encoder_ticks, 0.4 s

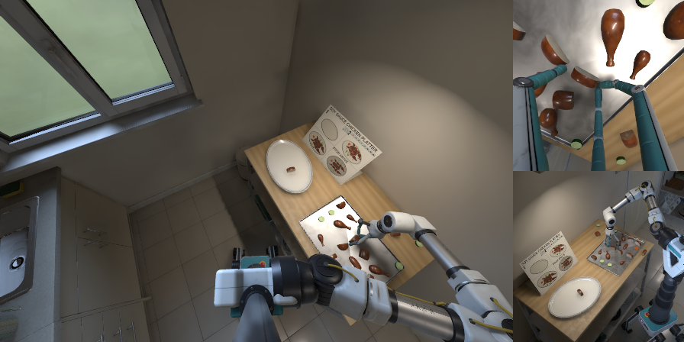R joints 57 120 -87 112 -84 59 -134, 200 -569 36, 0 0 -100, 58 -81 0, 49, tips 0 -76 200, 7 4 199, -7 4 199. Torso joints 379. Base. Camera 58 -15 1036, 49 -1 -87, -4 -100 -1
2702,3413,1058,3327,1090,2721,520,49,0,-76,200,7,4,199,-7,4,199,379,0,0,2048

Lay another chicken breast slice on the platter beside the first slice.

2698,3406,1053,3328,1079,2712,535,49,0,-76,200,7,5,199,-8,4,199,379,0,0,2048
